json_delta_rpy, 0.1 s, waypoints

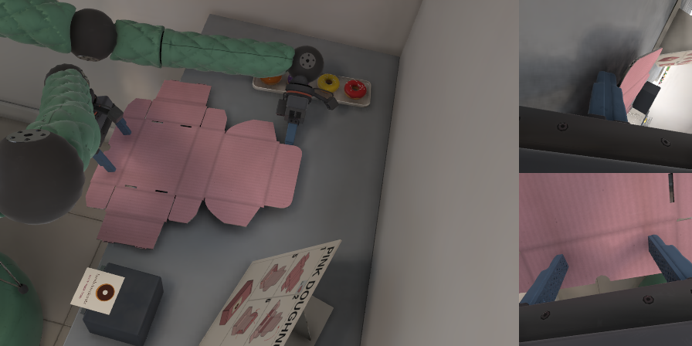R 570 248 817, 39 -4 -92, -11 -99 0, 99. L 965 297 822, -9 -83 -55, -6 -54 84, 0. Base. Camera 879 -498 1889, 2 56 -83, 99 8 8

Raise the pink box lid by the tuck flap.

{"right": {"position": {"x": 28.5, "y": -16.0, "z": 13.9}, "rotation": {"roll": -0.9, "pitch": -8.8, "yaw": 0.1}}, "left": {"position": {"x": 0.0, "y": 0.7, "z": -0.1}, "rotation": {"roll": 0.8, "pitch": -0.1, "yaw": -0.4}}, "base": {"forward": -0.3, "left": -0.7, "turn_left": 0.0}}
